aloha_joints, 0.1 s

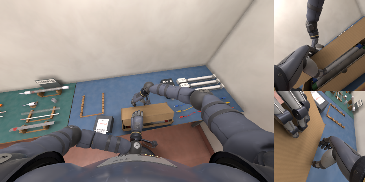R joints 56 14 -95 58 -92 47 129, 498 -23 846, -2 -23 -97, -2 97 -23, 60, tips 17 9 125, 21 84 125, 4 84 125, -13 85 122, -27 87 109. L joints 27 17 -105 96 -48 -88 109, 364 -25 898, 55 -8 -83, -83 4 -55, 58, tips 18 -13 124, 21 -88 125, 4 -86 125, -13 -83 121, -28 -84 109. Torso joints 893. Base. Head 0 56. Camera 122 0 1593, 56 0 -83, 0 -100 0
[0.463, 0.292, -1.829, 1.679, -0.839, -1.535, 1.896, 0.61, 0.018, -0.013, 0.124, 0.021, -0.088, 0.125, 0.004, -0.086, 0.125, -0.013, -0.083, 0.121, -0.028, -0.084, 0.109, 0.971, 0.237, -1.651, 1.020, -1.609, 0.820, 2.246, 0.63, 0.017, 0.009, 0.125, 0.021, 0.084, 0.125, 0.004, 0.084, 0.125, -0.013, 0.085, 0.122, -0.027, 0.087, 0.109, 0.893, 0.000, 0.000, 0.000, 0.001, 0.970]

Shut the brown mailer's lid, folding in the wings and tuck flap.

[0.435, 0.290, -1.850, 1.741, -0.874, -1.598, 1.855, 0.59, 0.016, -0.014, 0.124, 0.021, -0.087, 0.125, 0.004, -0.085, 0.124, -0.013, -0.084, 0.121, -0.028, -0.086, 0.109, 0.966, 0.240, -1.648, 1.018, -1.605, 0.815, 2.238, 0.61, 0.017, 0.011, 0.124, 0.021, 0.084, 0.125, 0.004, 0.084, 0.125, -0.013, 0.084, 0.122, -0.027, 0.086, 0.109, 0.893, 0.000, 0.000, 0.000, 0.001, 0.968]
